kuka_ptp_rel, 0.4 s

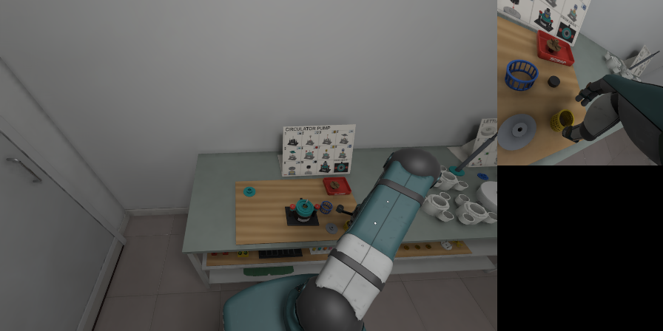R joints 52 62 107 -26 0, 404 -412 849, 0 0 -100, 62 -78 0, 56, tips 15 12 125, 23 82 126, 6 82 125. Torso joints 787. Camera 18 158 1739, 67 -12 -73, -18 -98 0

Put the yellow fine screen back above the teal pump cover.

PTP_REL {A1 0.24, A2 5.52, A3 -3.65, A4 -1.88, A5 -0.20}
GRIP(55.9)
